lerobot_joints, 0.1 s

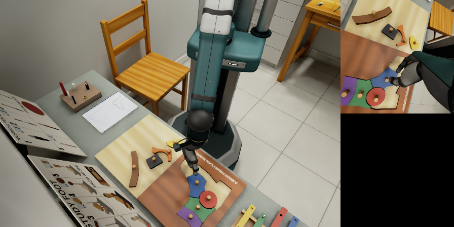R joints -9 46 101 33 145, 581 93 71, 43 42 -80, -57 -56 -60, 2, tips 18 35 124, 19 59 108, 6 43 74. Torso joints 629. Base. Camera 975 164 814, -61 -25 -75, -38 93 0
{"j1.pos": -9.3, "j2.pos": 45.6, "j3.pos": 101.3, "j4.pos": 33.3, "j5.pos": 144.9, "grip.pos": 2, "thumb_x.pos": 17.8, "thumb_y.pos": 34.8, "thumb_z.pos": 124.3, "index_x.pos": 18.5, "index_y.pos": 59.3, "index_z.pos": 107.7, "middle_x.pos": 6.2, "middle_y.pos": 43.3, "middle_z.pos": 74.4, "t1.pos": 628.7, "forward.pos": 0.0, "left.pos": 0.0, "turn_left.pos": 0.0}

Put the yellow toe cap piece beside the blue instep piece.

{"j1.pos": -5.4, "j2.pos": 41.6, "j3.pos": 108.8, "j4.pos": 29.8, "j5.pos": 131.4, "grip.pos": 2, "thumb_x.pos": 17.2, "thumb_y.pos": 34.6, "thumb_z.pos": 124.6, "index_x.pos": 18.5, "index_y.pos": 59.1, "index_z.pos": 107.6, "middle_x.pos": 6.2, "middle_y.pos": 43.5, "middle_z.pos": 74.9, "t1.pos": 628.6, "forward.pos": 0.0, "left.pos": 0.0, "turn_left.pos": 0.0}
